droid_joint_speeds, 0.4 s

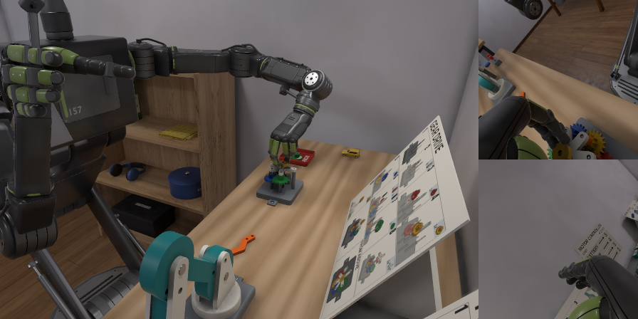R joints 41 11 -6 132 -17 -79 92, 538 -247 428, 95 32 -2, 32 -92 23, 96, tips 15 -12 123, 21 106 124, 4 106 125, -13 107 122, -28 104 102. L joints 86 49 -92 67 126 -84 -93, 507 283 97, 1 0 -100, 28 96 0, 15, tips 15 -32 123, 24 -61 125, 6 -64 126, -10 -43 56, -22 -42 51. Torso joints 380. Base. Camera 878 -458 491, -52 74 -43, 82 57 -1

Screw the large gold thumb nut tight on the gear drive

[0.03, 0.00, 0.00, 0.00, 0.01, -0.02, -0.01, 0.00, 0.000, 0.000, 0.000, 0.000, 0.000, 0.000, 0.000, 0.000, 0.000, 0.000, 0.000, 0.000, 0.000, 0.000, 0.000, 0.09, -0.41, -0.16, -0.52, -0.05, -0.65, -0.97, 1.00, 0.000, 0.007, 0.005, 0.001, -0.005, 0.004, 0.001, -0.004, 0.003, 0.000, 0.000, 0.000, 0.000, 0.000, 0.000, -0.008, 0.000, 0.000, 0.002]
